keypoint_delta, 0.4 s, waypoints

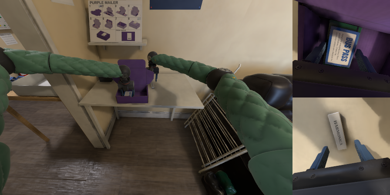R 54 445 823, 0 100 -3, -100 0 -9, 68. L -145 463 630, -1 98 21, 100 0 2, 79. Base. Camera 494, 0 62 78, 100 0 0

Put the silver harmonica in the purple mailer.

R500533499488501500512501503 L499454500507500501497501501 B500500500
